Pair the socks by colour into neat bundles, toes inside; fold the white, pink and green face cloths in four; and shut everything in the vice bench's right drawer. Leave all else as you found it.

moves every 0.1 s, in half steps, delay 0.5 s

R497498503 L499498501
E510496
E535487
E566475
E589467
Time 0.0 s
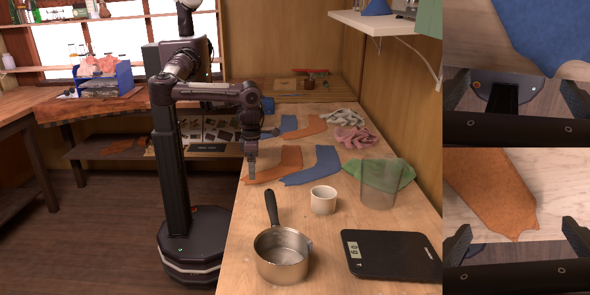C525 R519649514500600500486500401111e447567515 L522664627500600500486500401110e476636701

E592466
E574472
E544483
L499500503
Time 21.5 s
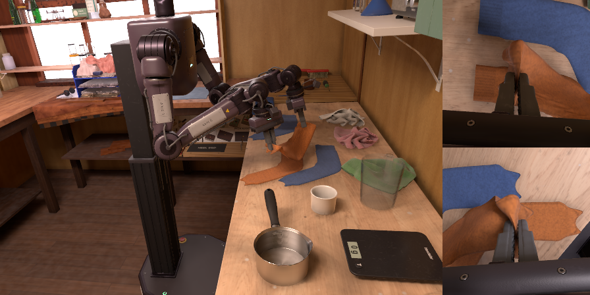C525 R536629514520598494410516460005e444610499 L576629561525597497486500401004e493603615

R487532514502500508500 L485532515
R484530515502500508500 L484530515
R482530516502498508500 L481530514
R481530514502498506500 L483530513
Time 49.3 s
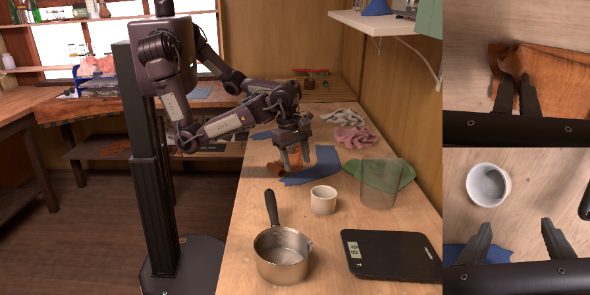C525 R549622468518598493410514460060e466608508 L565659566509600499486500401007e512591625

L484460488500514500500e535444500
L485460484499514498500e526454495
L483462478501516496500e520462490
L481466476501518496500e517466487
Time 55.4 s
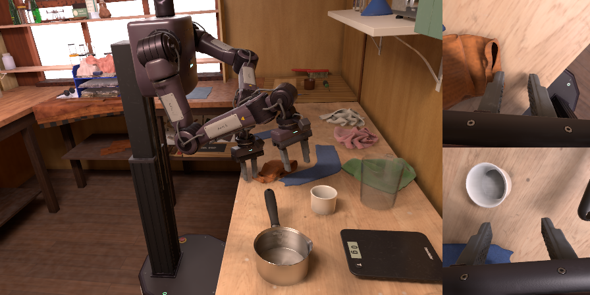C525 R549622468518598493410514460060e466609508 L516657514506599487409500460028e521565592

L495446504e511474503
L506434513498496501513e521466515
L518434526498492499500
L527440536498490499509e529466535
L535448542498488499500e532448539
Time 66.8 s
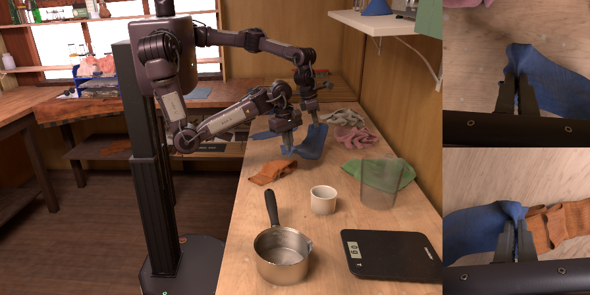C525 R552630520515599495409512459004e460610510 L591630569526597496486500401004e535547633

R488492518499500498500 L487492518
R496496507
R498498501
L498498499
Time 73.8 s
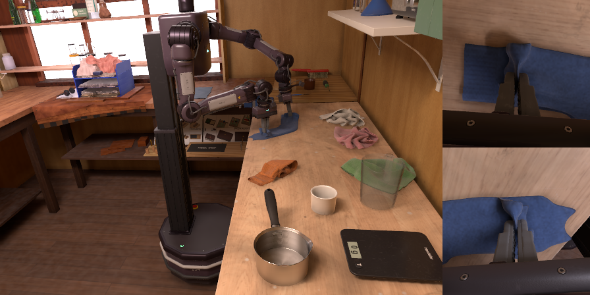C525 R545656618501600500409501459004e457611594 L585655667518598498486500401004e542559731

hold
hold
hold
R499498498
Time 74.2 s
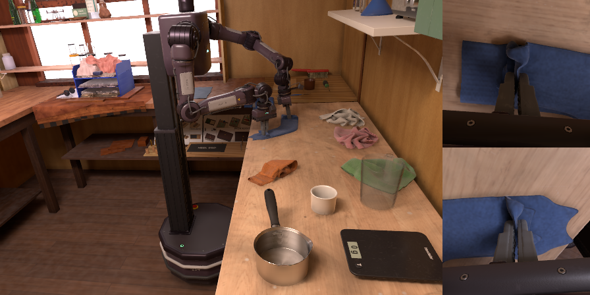C525 R544658618500600500409500459004e457611594 L584657668518598498486500401004e542560731

L499500498
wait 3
R498500501 L498500501
R497504503 L497504503
R495508504 L497508503
R495510504 L497508503
R495508504 L497506503
L497504503501500502500
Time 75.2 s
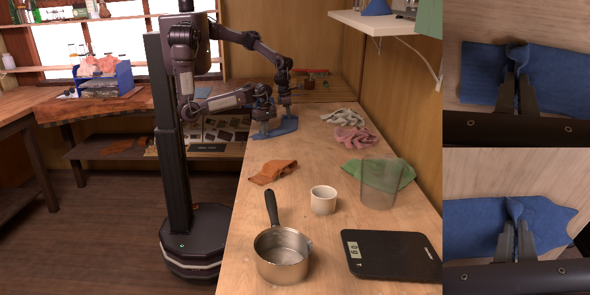C525 R544658618500600500409500459004e457611594 L585657668518598498486500401004e542560731

R496504499501500502510 L497502505501500502510
R493500498501500502505 L498500507501500502504
R491500498501500502510 L498500509502500501510
R489502497 L498502509
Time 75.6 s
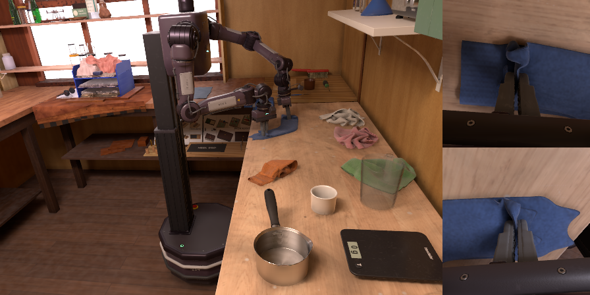C525 R544659619501600500409501459004e457611594 L585658668518598497486500401004e542561731

R489504497500500500518 L498502509500498500517
R491502496 L498500507
R491502496500500500508 L498500507500500500507
R490504495 L500500506
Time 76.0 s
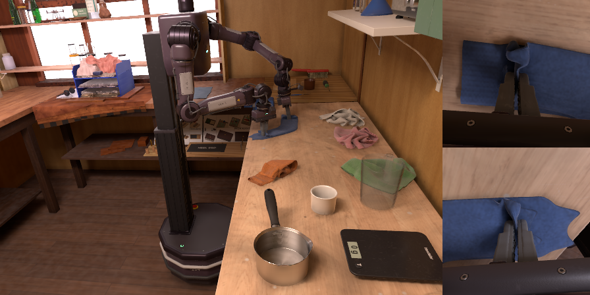C525 R543659619500600500409500459004e456611594 L585658669517598497486500401004e542560732

R490504495500500500508 L500500506500500500507
R490504495 L500500506
R491504496500500500507 L499500504500500500507
R491504496 L500502506
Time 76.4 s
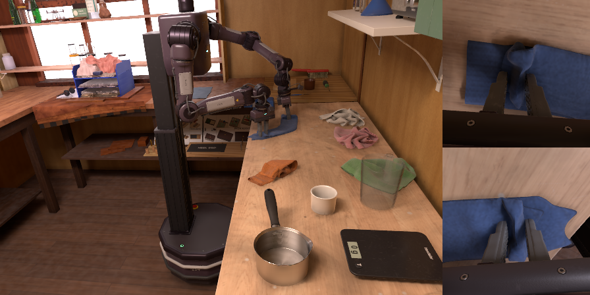C525 R542659619500600500409501459027e455611594 L585658671517598498487500401027e541560733

R490504495499500502508 L500502506500500500507
R490504495 L500502508
R491504496500500500507 L500502506502500499508
R490504495 L498502509
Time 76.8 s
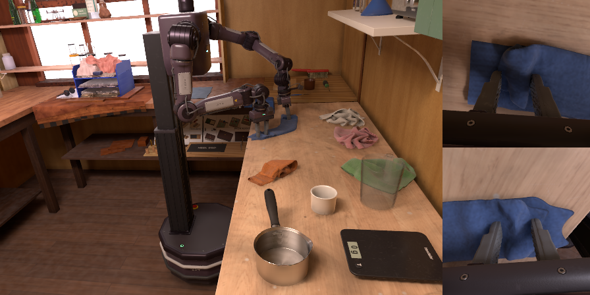C525 R541659618501600501409501459041e453611593 L585658672517599498487500401041e541560734

R493504496 L497502505
L499502504500500500497
L499502502
hold
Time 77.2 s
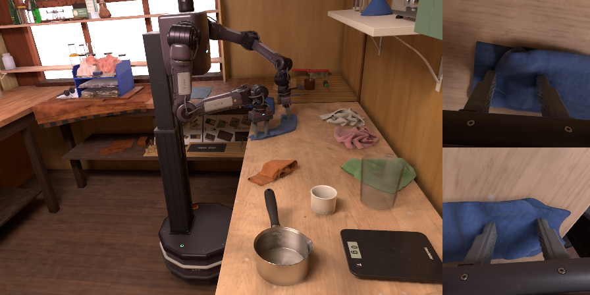C525 R539659617500600500409500459055e452611593 L585659673517599498486500401054e541560735

hold
hold
hold
hold
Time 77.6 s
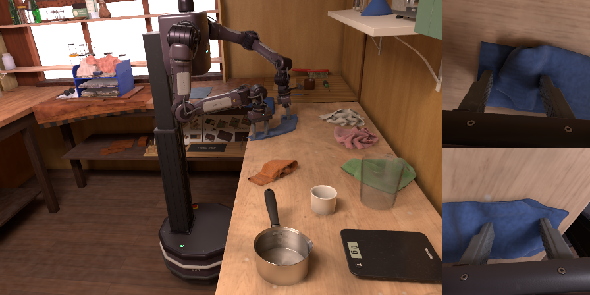C525 R539659617501600500409501459056e451611593 L585659674517599497486500401057e540560736

hold
L498502501502500499503
R495506497
R495508497
hold
R495510497501500502494
R498510499
R500510500498500501490
R500512500498500501490
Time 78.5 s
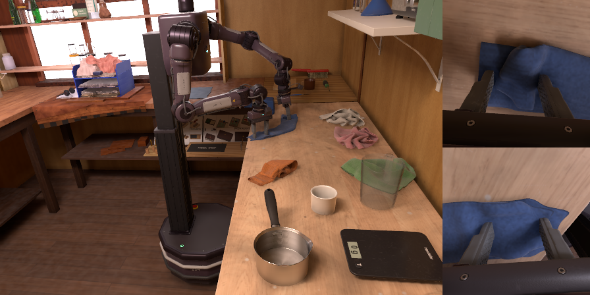C525 R539659617501600500409501459056e451611593 L585659674517599497486500401057e540560735

R502510499501500502490
R502510501
R504510501500500500490
R504510501
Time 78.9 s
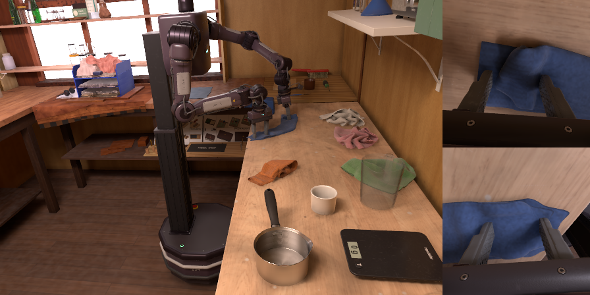C525 R539659617500600501409501459047e452611593 L585659674517598497486500401057e540560735

R502508501500502500493
R504508501
R504510501501500502493
R504510501
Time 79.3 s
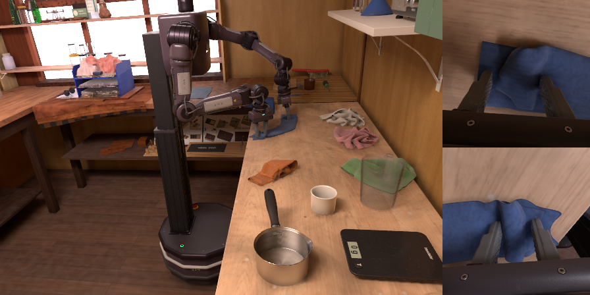C525 R540659618500600500409500459036e453611593 L585659674517598497486500401057e540560735

R502508499498500501494
R504508501
R502508501500500500495
R502510501
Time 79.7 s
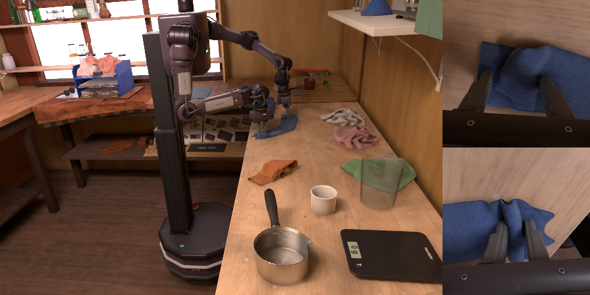C525 R541659618501600500409501459021e454611594 L585659674517598497486500401057e540560735

R504510501
hold
R500508500
hold
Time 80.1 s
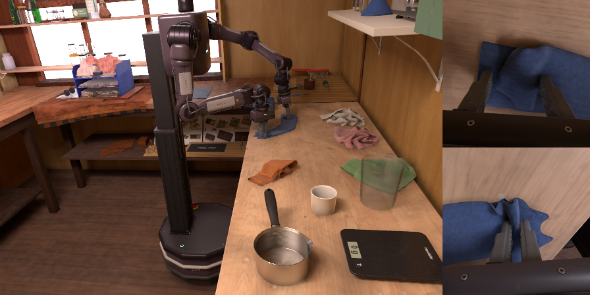C525 R543659619500600500409500459007e456611594 L585659674517598497486500401057e540560735

hold
hold
hold
hold
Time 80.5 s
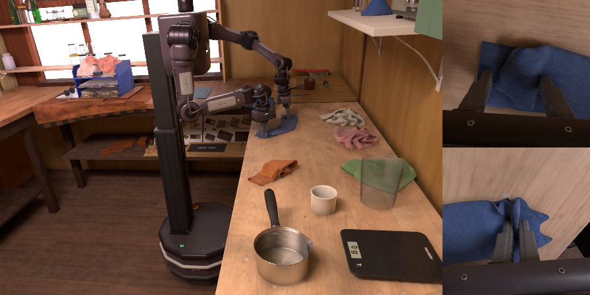C525 R544659619500600500409500459007e457611594 L585659674517598497486500401057e540560735

R500500500
R500498500
R500488500
R502474499
R504468501500500500500
R507468504
R512470505499500502500
R514472506497500505500
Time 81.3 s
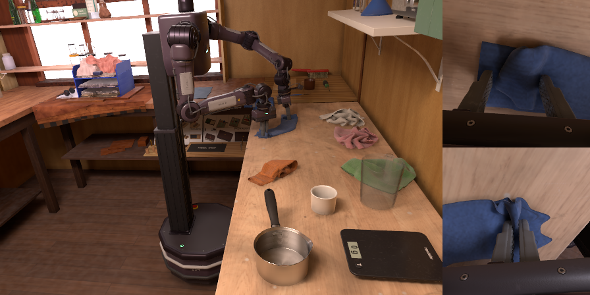C525 R544658619500600500409500459007e457612594 L585659674517599497486500401057e540560735

R517476508498500507500
R519480509498500507500
R522488510496500509500
R524498510495500512500
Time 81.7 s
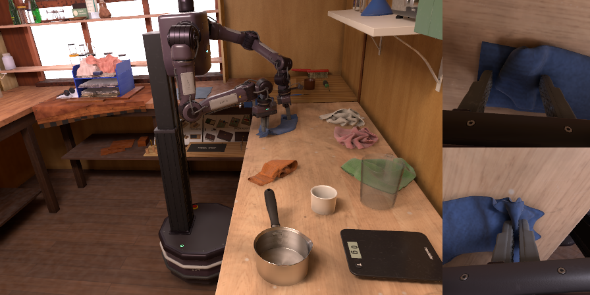C525 R545652620500600500409500459007e461611594 L585659674517599497486500401057e540560735

R524504512493500512500
R524506510493500512500
R522510510494498514500
R517516510494498514500
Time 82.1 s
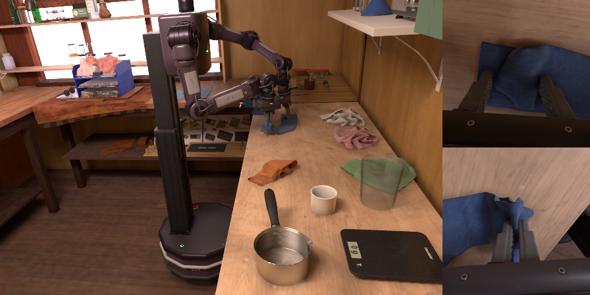C525 R549647622495600498409495459007e467611595 L585659674517599497486500401057e540560735

R514520506494500514500
R511522503495500512500
R507518502498500507500
R502512501499500504500
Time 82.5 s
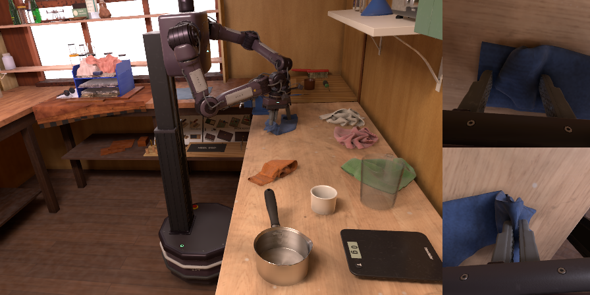C525 R556648624484599493410483460007e481608599 L585659674517599497486500401057e540560736

hold
R498500499
hold
hold
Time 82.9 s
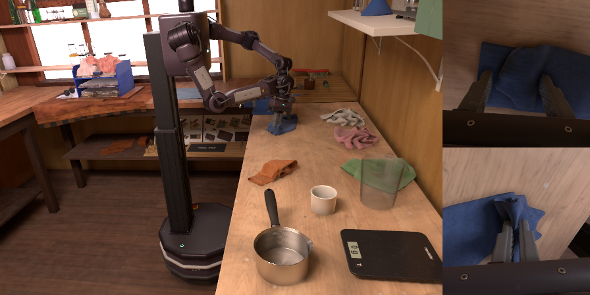C525 R559653626474596489413472460007e488605602 L585659674517599497486500401057e540560736

R504502501501500496500
R509502504502500491505
R512502505503500489500
R514504504505500488509
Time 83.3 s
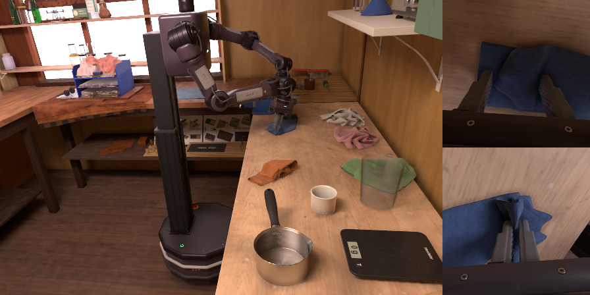C525 R559654626473596488413471460007e488605602 L585659674517599497486500401057e540560736

R509504504505500490500
R505502503504500493518
R505502503504500493500
R507500504504500491504
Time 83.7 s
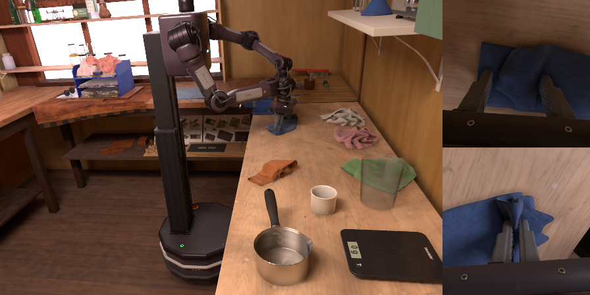C525 R561654627476596489412474460007e488605602 L585659674517599497486500401057e540560736

R514500506505500488500
R521500509506500486500
R526498511508500483500
R526498511508500483500
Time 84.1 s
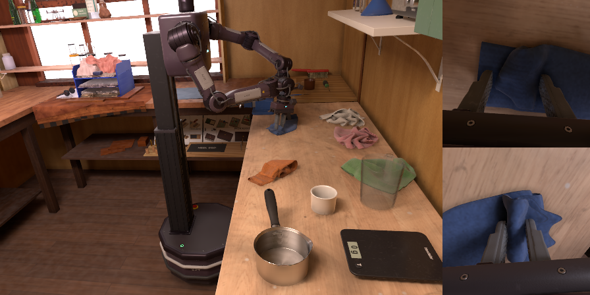C525 R563655628483598492410482460025e486606603 L585659674517599497486500401057e540560736

R524500510506500486500
R522500510505500488500
R519498507505500490500
R514496504504500491505
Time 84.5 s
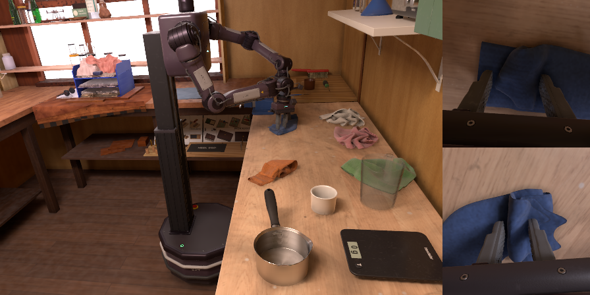C525 R567655630493600497409493459029e485607603 L585659674517599497486500401057e540560736

R507486504502500493500 L498502501502500499497
R505472503501500496512 L496502501502500499496
R503456495501500498500 L498502501502500499509
R498446484501500498506
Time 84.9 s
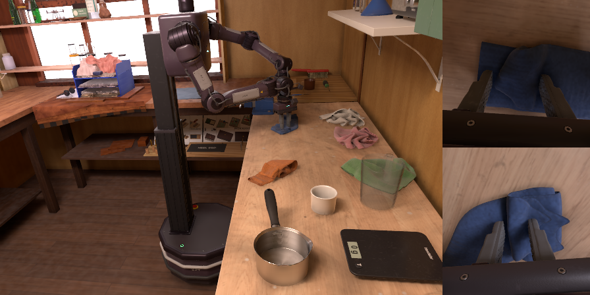C525 R573655632503600501409504459029e484607605 L585659674517599497486500401057e540560736

R493446469499500496500
R490454457497502497505
R488460449497502497500
R487464446495500497504
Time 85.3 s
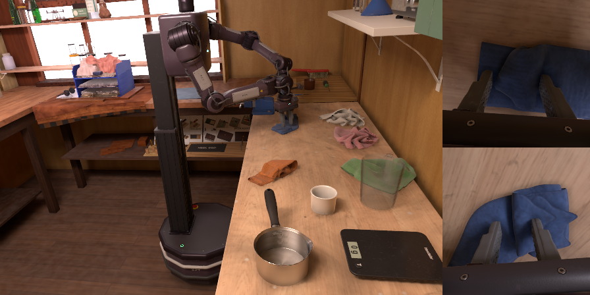C525 R575651633508600503409508459041e485607605 L585659674517599498486500401053e540560736

R485468446496496499500
R482472445496494499500
R480476443495494497500
R479480441495492497504
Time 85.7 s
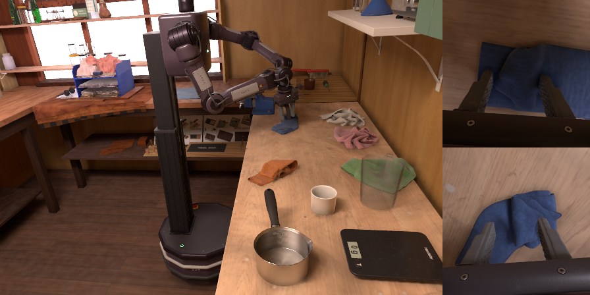C525 R574641627510599502409510459052e484607601 L585659675517599498486500401056e540560736

R477484442496490499500
R477488442496488499500
R480494454498490499500
R484496467498494499500
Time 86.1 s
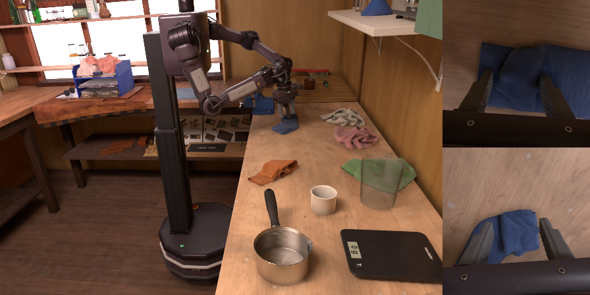C525 R571633614512599499411511457056e480609595 L585659674517599498486500401056e540560736

R491498484498496499500
hold
hold
hold
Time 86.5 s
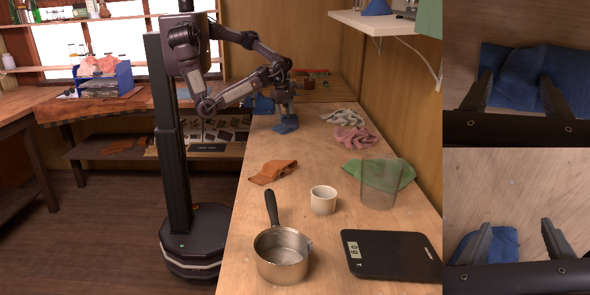C525 R566630601514599497415510449060e474610592 L585659674517599498486500401056e540560736

L498504499
L498506499
hold
L498506499500500500493
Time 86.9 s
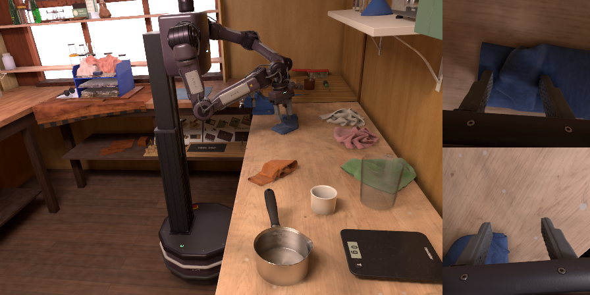C525 R565630598515599496416510447060e473610592 L585659674517599498486500401056e540560736

L497506497
L496506493502500499490
L495508491502500499490
L495508491502500499490
L496506495502500499490
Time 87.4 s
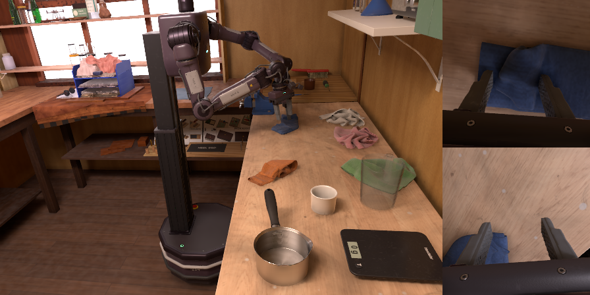C525 R565630598515599496416510447060e473610592 L585659674517599498486500401056e540560735

L497506497502500499490
L497508497502500499490
L495508497502500499490
L495510497502500499490
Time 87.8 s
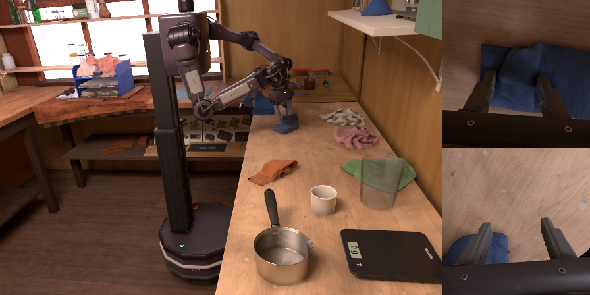C525 R565630598515599496416510447060e473610592 L585659673517598497486499401046e540560735

L495510497502500501490
L495510497
L495510497502500499492
L495510495
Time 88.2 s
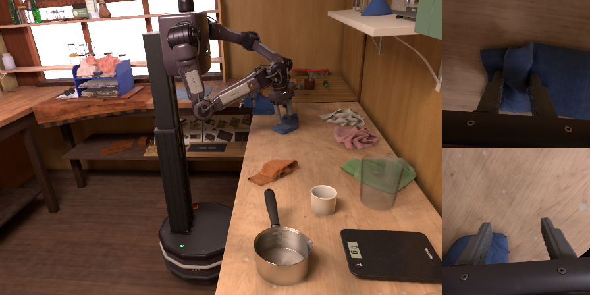C525 R565630598515599496416510447060e473610592 L585659671518598497486499401026e541561734

L495510495502500501495
L494510493502500501495
L494508493500500500495
L494508493500500500495
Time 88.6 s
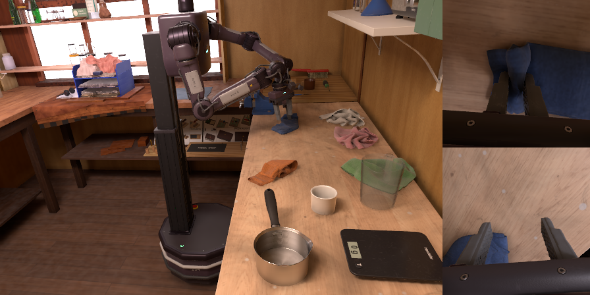C525 R565630598515599496416510447060e473610592 L585659670517598497486500401012e541561733

hold
hold
L495506497
hold
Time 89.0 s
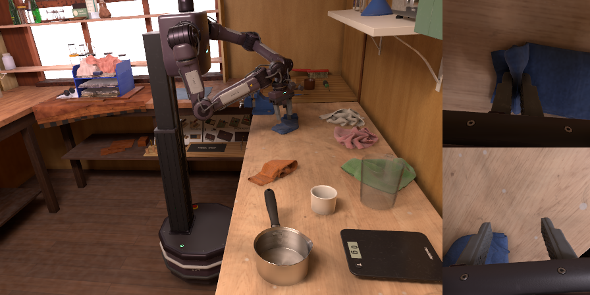C525 R565630598515599496416510447060e473610592 L585659669517598498487500401009e541561732

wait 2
Re504500513
Re503500524
Re503500526
Re505500524
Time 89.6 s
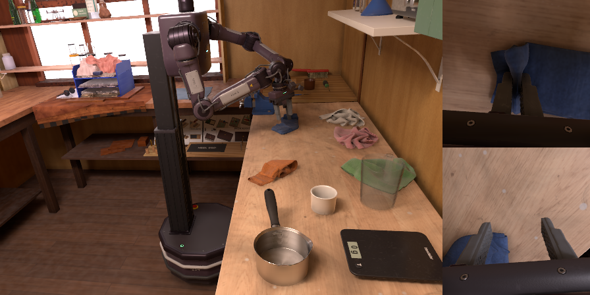C525 R565630598515599496416510447060e473610592 L585659669517598498487500401009e541561731

R497500497e507498523
R497500488501498502500 L495502497500502500500
R495500476499496502500 L495496495
R493500452495490504500 L493482491501504502500
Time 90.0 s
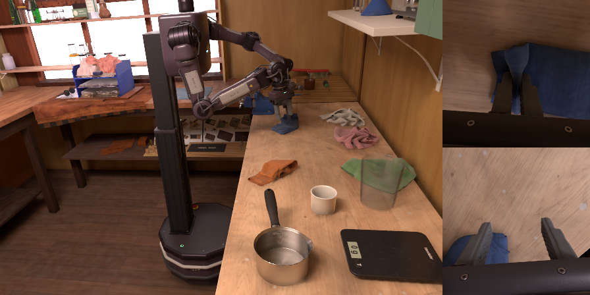C525 R565630598515599496416510447060e473610596 L585659669517598498487500401009e541561731

R486502429493486504500 L490466488501508502500
R483502420493486504500 L488460487501510502500
R481502420491486505500 L488460487501510502500
R482504422491486505500 L487462485501512502500
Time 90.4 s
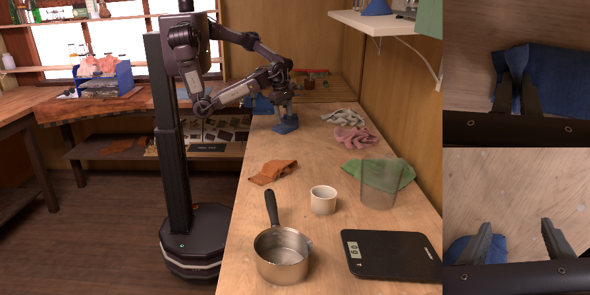C525 R564630596513599496417509446060e473610599 L585658669517598498486500401009e541561731

R482504422491486505500 L487462485502514501500
R482504422490486503500 L485466484502514501500
R480504423492486502500 L483468478502516501500
R478506423492488502500 L483468476504516501500
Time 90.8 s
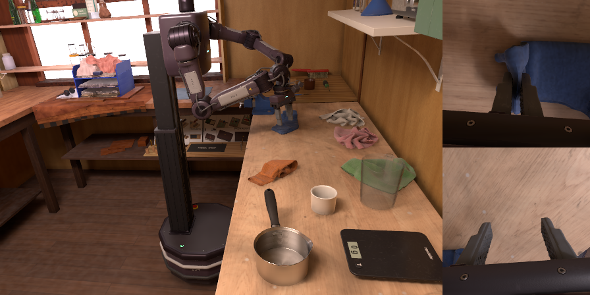C525 R561631579511599492423503437060e473610596 L583651666516599497479500402009e542558732

R478504423492490500500 L478470475506518500500e514472475
R474504424492490500500 L478476475506518498500e516462470
R470506425492492500500 L478478475503520497500e515462471
R465506429492492500500e493500490 L478480473504520499500e513464471
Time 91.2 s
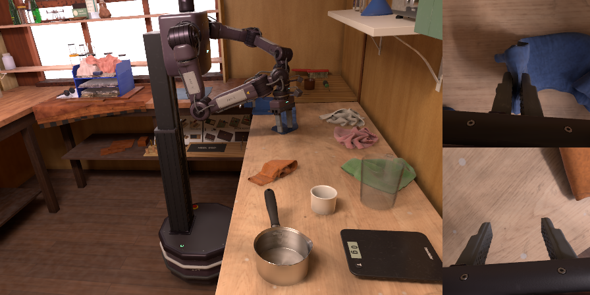C525 R558632564509599487429497429060e472610593 L580644663514599497470501405009e543556731

R462504432491492498500e498500499 L477480471504520499500e511464466
R460506434493494498500 L477482471505520496500e510468462
R458506435493494498500e496500495 L475486472505520496500e507476465
R453506437493492498500 L475490472505520496500e505488467
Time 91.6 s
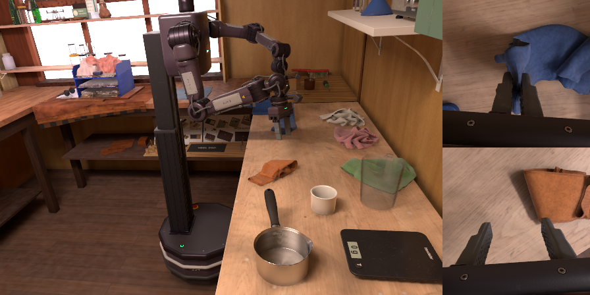C525 R552634545510598482436492424060e470610589 L576638656515599499456505410008e547548725

R449506440493492496500 L475494472505520496500e504486463
R449506444492492494500e481502499 L477498469505520495500e504476455
R445508447492490494500 L475502470505522495500e502484458
R439510455493490491500 L475504472507522496500e502494458
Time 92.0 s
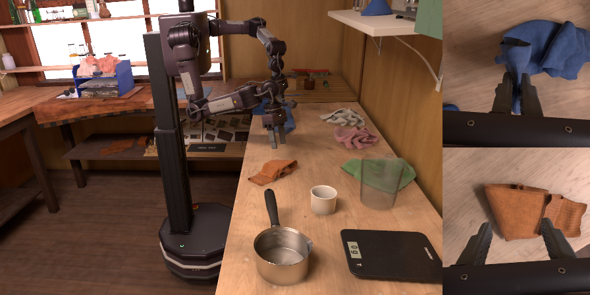C525 R544635529512597477440489421060e469610589 L571634649517599500443510418008e549541718

R437506462493488490500 L477506471507520496500
R434508467492488488500 L476512474507518494500
R433508469494488485500 L476512474507518494500
R430508474494488485500 L478514473507518494500
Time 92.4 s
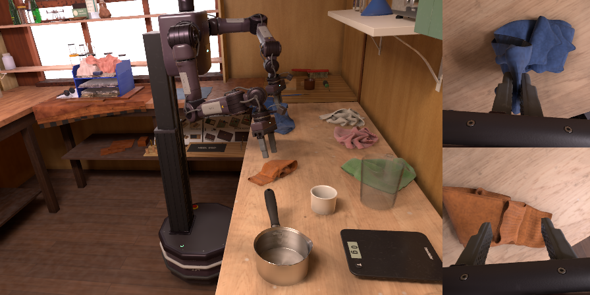C525 R534637518517595474445487418060e466610590 L567634643520598501433515427008e549538711

R429510479494490485500 L478516473506516492500
R430512482496490485500 L481516476506514492500
R434512488496492485500 L481516478506514492500
R436512493496492487500 L484518482504512493500
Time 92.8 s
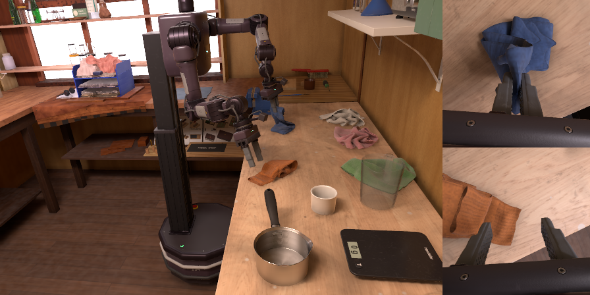C525 R518640508529591471452488413060e469611599 L561636636525597503423522441008e549538700

R437514499498492486500 L484518486504510493500
R441516504498492486500 L485518485505508495500
R442524508500492485500e561418393 L487522485506508492500
R437532512503492482500e517438393 L485528485506508492500
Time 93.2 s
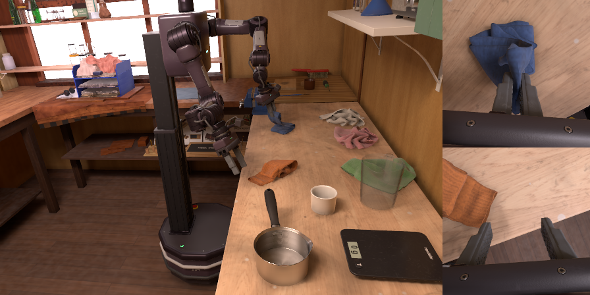C525 R506642504541586470458489410060e483607601 L557639630530595505418528450008e548540693

R437536512503492480500e485470419 L484528486502508493500
R441536511503492480500e474506466 L488528489502506493500
R451530510502492485500e475524499 L490524495501504496500
R467522509502496491500e481524507 L496518499e493520491
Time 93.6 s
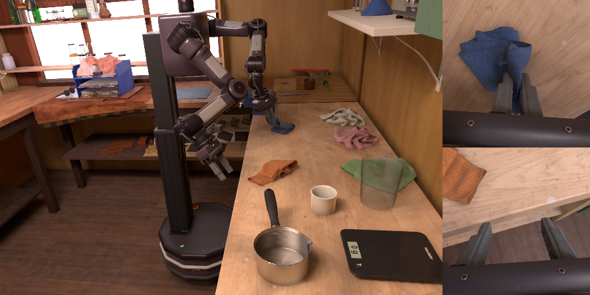C525 R492648504555579472463492407060e510587576 L554645626536593507417535458008e545543683

R483512505501498496500e488516508 L499510502500502500500
R493502504
hold
R496498501
